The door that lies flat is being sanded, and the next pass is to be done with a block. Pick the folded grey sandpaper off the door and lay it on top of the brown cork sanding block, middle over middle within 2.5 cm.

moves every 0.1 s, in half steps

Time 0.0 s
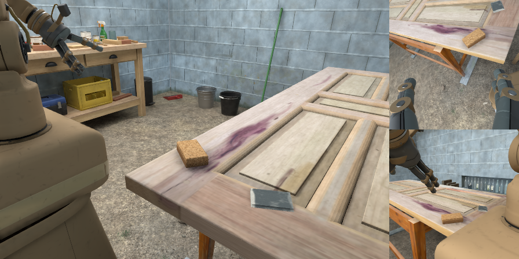C523 R430528431576564512488532406106t500437622i510562623m490562623e407463384

R503500500
R504500499501502502500
R508504501504506502500
R512508503509516506500
R519514506517528510500
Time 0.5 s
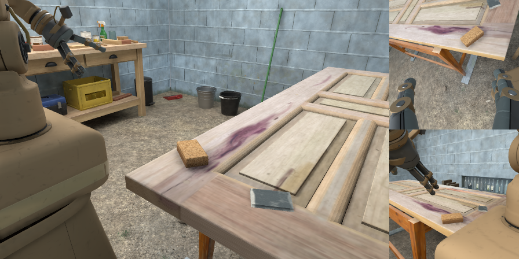C523 R431529431575566508478536409106t500437622i510562623m490562623e407463385

R527520510525538514500
R535524511532550517500
R544528513539562516500
R552532517544572517500
R562536517552582517500
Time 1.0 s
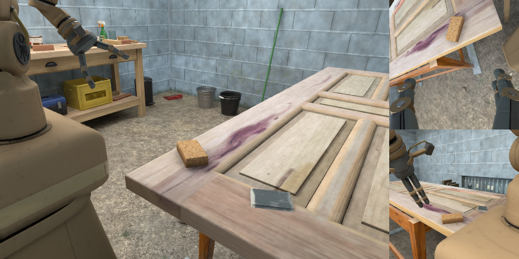C523 R442537435564577494430554453106t500437622i510562623m490562623e412466392

R571540516556594516500
R581542513561604516500
R593542512564614510500
R605542508565624508500
R616544500566630506500
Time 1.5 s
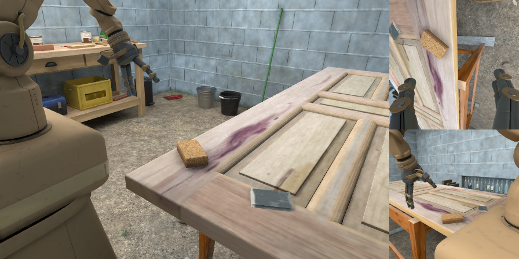C523 R466549438542590485437540566106t500437622i510562623m490562623e427473400

R626542490568636502500
R634540477568642498500
R642536464566646496500
R647532448566646496500
R649530432564644496500
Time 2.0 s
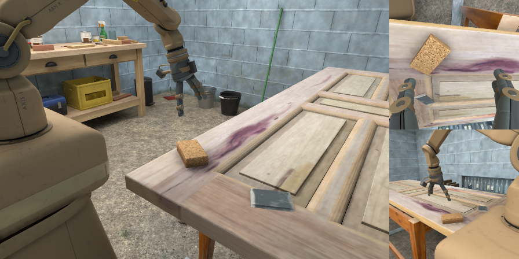C523 R503560428529596498559484579106t500437622i510562623m490562623e450482396

R647526416561642493500
R641522401559638492500
R629518388557632491500
R617514379553624489500
R602510375551614488500
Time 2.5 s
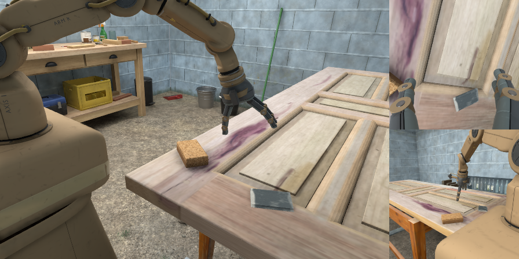C523 R538565399539592508585467458106t500437622i510562623m490562623e468493380

R585508375546604489500
R571506380541592488500
R556504390535580487500
R541502404531566488500
R530502422525552490500
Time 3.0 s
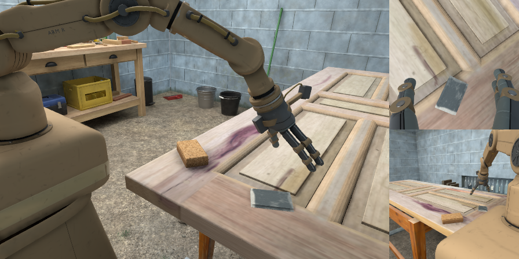C523 R554566369553585504527488404106t500437622i510562623m490562623e474499365

R520502442517538493500
R511500465511524495500
R506500484
R502500496
hold
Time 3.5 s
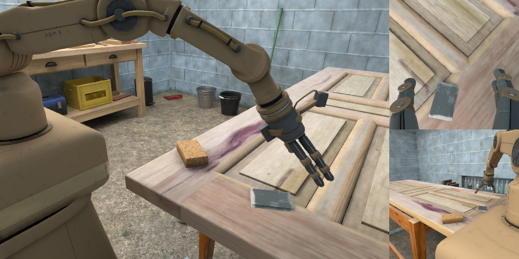C523 R556566362556583502512495401106t500437622i510562623m490562623e474501361

hold
hold
hold
R498524501t500503500i500497500m500497500
R495548504t500505500i500495500m500495500
R495556504500502500500
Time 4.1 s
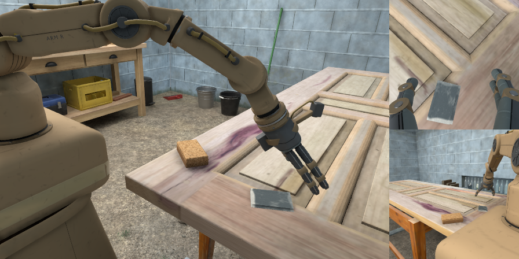C523 R555573362556583502512494401104t500440623i510558624m490558624e475503361

R497556502t500502500i500499500m500499500
R496556501t500503501i500498501m500498501
R494554499t500500501i500499500m500499500
R498548497t500503501i500497501m500497501
R498540497i500498500m500498500
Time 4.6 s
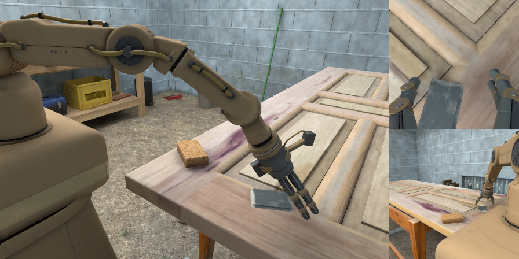C523 R554587362556583502511495401098t500443624i510556624m490556624e476514361

R500526497t500502500
R501516494t500499499i500501499m500501499
R498508484t500501500i500499500m500499500
R498502474t500498499i500501499m500501499
R499500468
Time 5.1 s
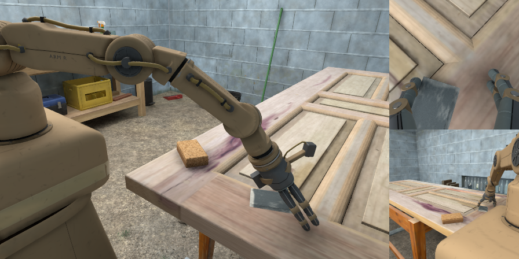C523 R554590358556583502511495401097t500444623i510555623m490555623e476517359

R500500466
R500500466i500501500m500501500
R500500466
R498500467
R498498470
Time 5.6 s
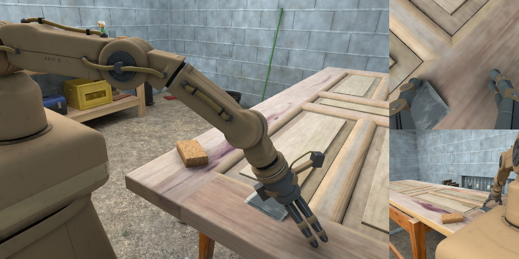C523 R554590348556583502511495401100t500443622i510556623m490556623e475518354

R499490481
R499482498500498500500
R495474514500486500500
R492468526500474500500
R486470532498468501500
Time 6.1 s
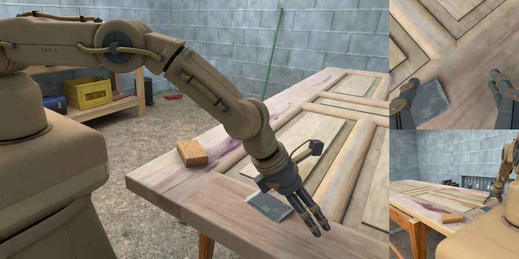C523 R552584351555583509524494403100t500443622i510556623m490556623e475512352

R481478536498466501500
R481486538500466500500
R482490540500466500500
R480494541500464500500
R479496540500466500500
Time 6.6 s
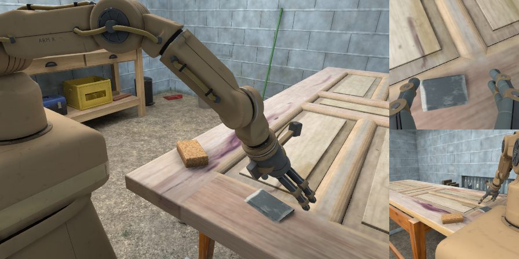C523 R547581361550583525553494416100t500443622i510556623m490556623e474505353

R483500532501474502500
R490500520501482502500
R495500511500490500500
hold
hold
hold
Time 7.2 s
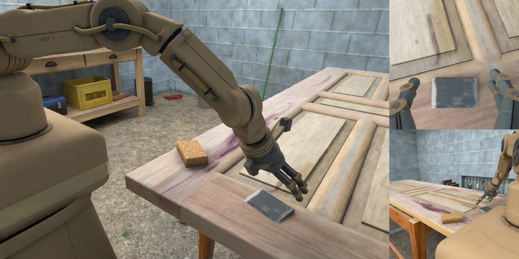C523 R545581365546583531563494422100t500443622i510556623m490556623e474504354

R500520497500498500500
R499540496500496500500
R500542497500494500500
R502532499
R500522500500498500500
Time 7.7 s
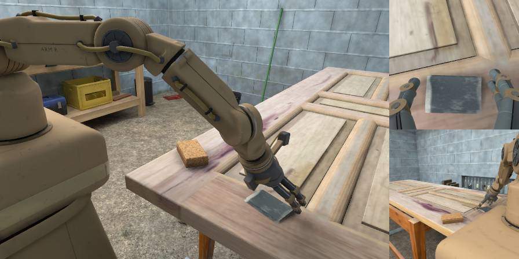C523 R545589365545583533565494424100t500443622i510556623m490556623e475512353

R500514500
R500508500
hold
hold
Rt500506500i500495500m500495500
hold
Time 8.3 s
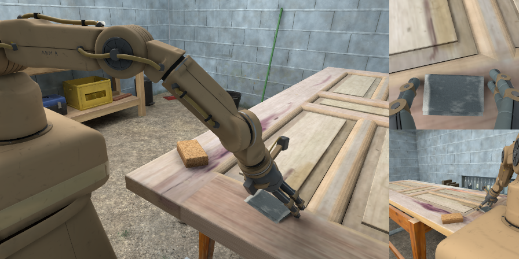C523 R544590365545583533565494425098t500443622i510555623m490555623e475514352

Ri500495500m500495500
Rt500504500i500496500m500496500
R503502500i500496500m500496500
Rt500504500
Rt500505500
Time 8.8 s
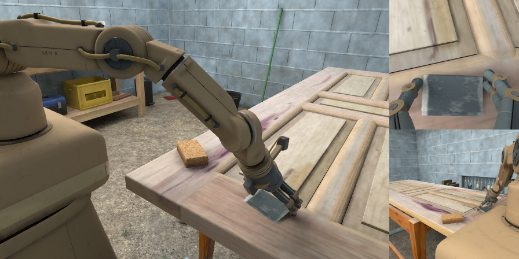C523 R544590364545583533566494425086t500448622i510548623m490549623e475514352

Rt500503501i500498500m500497500
Rt500504501i500497500m500496500
Ri500497500
Rt500505501m500496501
Rt500504500m500497500
hold
R503500500t500503500
R501496502i500499500
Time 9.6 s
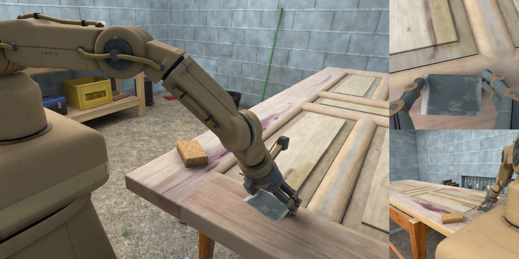C523 R545590364545583533566494425081t500450622i510545623m490547623e475514352

R500486500
R500474500m500497500
R501462502i500499500
R501452502
R500450500
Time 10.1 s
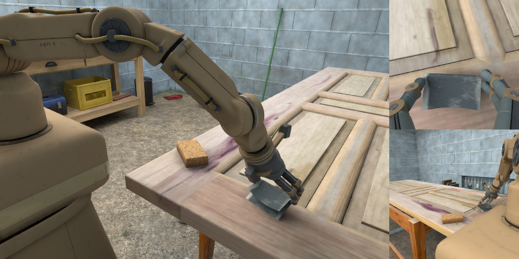C523 R545582364545583533565494425079t500451622i510544623m490545623e475506353

R500456500t500502500i500499500
R501470502
hold
Rm500498500
R500500500
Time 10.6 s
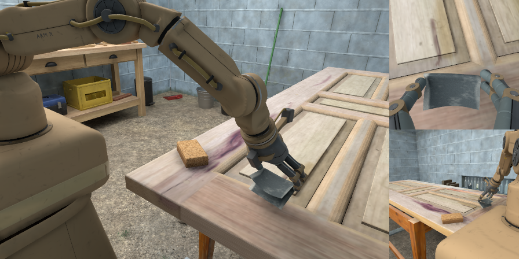C523 R545576364545583533566494425078t500452622i510543623m490545623e474501353

Ri500499500
R493496510500498500500m500498500
R482492526500496500500t500502500
R467486543500492500500
R450484561500488500500i500499500m500498501
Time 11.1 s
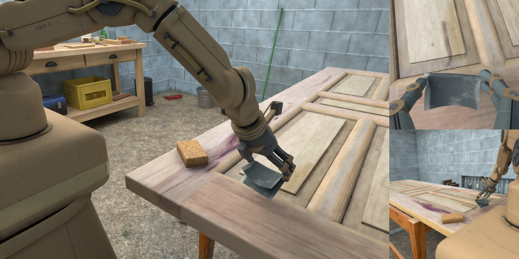C523 R539573371544583535569494428076t500453622i510543623m490544622e472496355

R438486572500486500500
R436490576501486502500
R435494577501486502500m500498500
R435496577501484502500
R436498576501484502500
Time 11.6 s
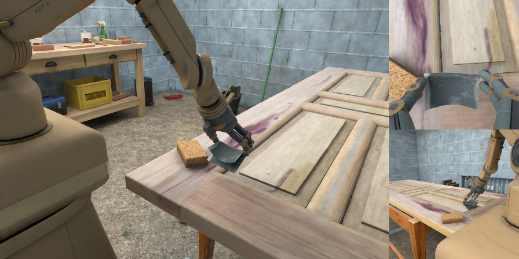C523 R522571392539583540577494437075t500453622i510542623m490543623e467483365

R436502576500486500500m500498500
R436506576500486500500i500499500
R437510577501484502500
R444516573501484502500t500502500
R452524564501486502500
